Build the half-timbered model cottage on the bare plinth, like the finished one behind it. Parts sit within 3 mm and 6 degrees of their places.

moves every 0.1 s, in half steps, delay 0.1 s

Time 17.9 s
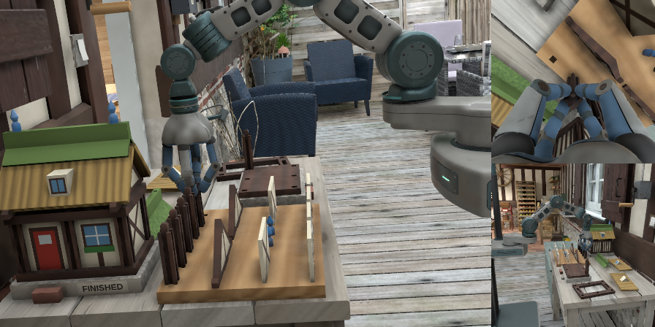C515 R465586542500600499489499401016t500483657i517500657m500518657r482500657e530488543

R500486500i477500487r520500489
R500472500
R500464500
R500466500
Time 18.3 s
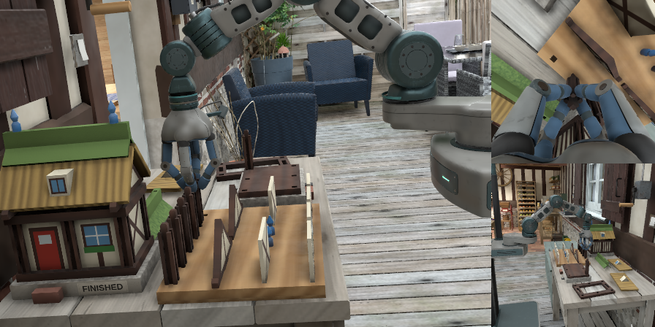C515 R465582542500600499489499401015t500484657i516500657m500517657r483500656e532486543

R500478500
hold
hold
hold
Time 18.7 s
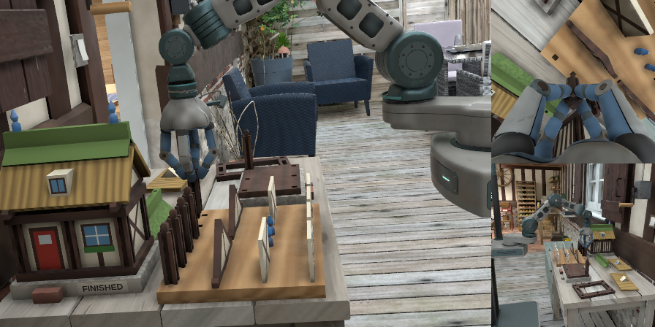C515 R465578542500600499489499401015t500484657i516500657m500517657r483500656e532485543

R509496514
R520490530
R538480552
R551476567
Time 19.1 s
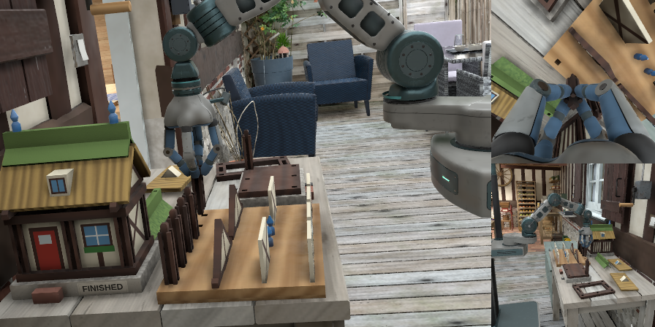C515 R469576548499600500489499401015t500484657i516500657m500517657r483500656e536482546

R557474577502500499500
R560474580
R560476580
R561478582499498498500
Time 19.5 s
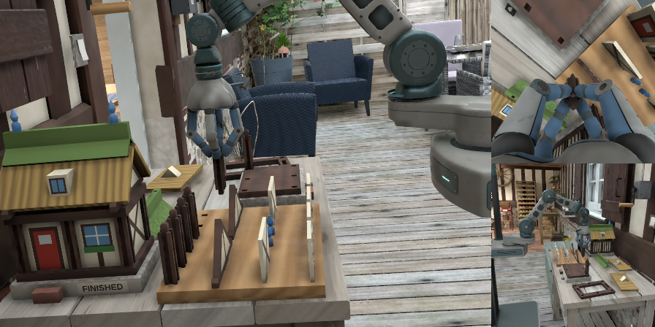C515 R482570565500600500489500401015t500484657i516500657m500517657r483500656e548477555

R561482582
R561484582
R561486582
R562488584
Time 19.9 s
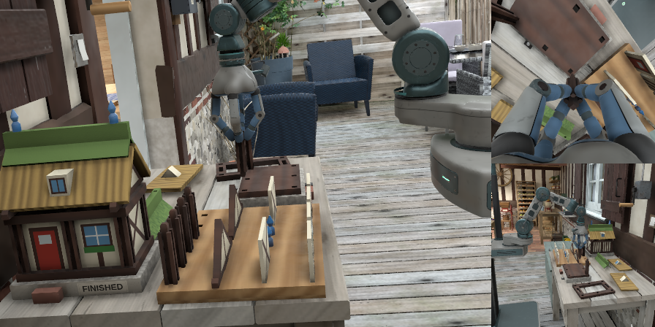C515 R495567582500600499490499401015t500484657i516500657m500517657r483500656e558473563

R561492585
R561496582500498497500
R561498582m501479487
R561500585m501479487e538504539
